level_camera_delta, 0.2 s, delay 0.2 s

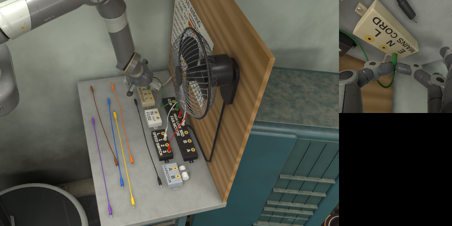R -17 1158 1254, 27 84 47, -87 0 49, 3, tips 0 -16 159, 30 94 176, 0 10 162, -30 94 176. Base. Camera 1211, 5 73 68, 100 -7 0

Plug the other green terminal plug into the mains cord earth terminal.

R500499500500500500502t500497499i500519489m500504497r500521488 B500500500
